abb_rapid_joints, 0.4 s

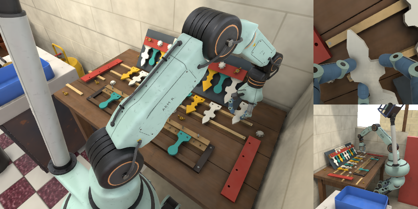R joints 21 35 80 1 63 -53, 482 -203 70, -16 0 -99, 84 53 -13, 42, tips 0 -24 144, 29 14 146, -28 11 145. Torso joints 184. Base. Camera -157 -234 676, 55 43 -71, 60 -80 -2
MoveAbsJ [20.7,34.9,80.3,0.7,63.2,-53.0], vmax, fine, tool0;
g_MoveTo 41.8;
Set_thumb [0.0,-24.3,144.1];
Set_index [29.0,13.7,146.2];
Set_middle [-28.2,11.4,145.4];
Set_torso [183.6];
Set_base [0.0,0.0,0.0];

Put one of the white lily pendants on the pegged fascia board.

MoveAbsJ [20.5,33.7,80.4,0.7,64.5,-52.8], vmax, fine, tool0;
g_MoveTo 26.8;
Set_thumb [0.0,-23.1,143.7];
Set_index [16.0,9.2,142.1];
Set_middle [-18.4,10.2,142.7];
Set_base [-0.1,0.2,0.0];
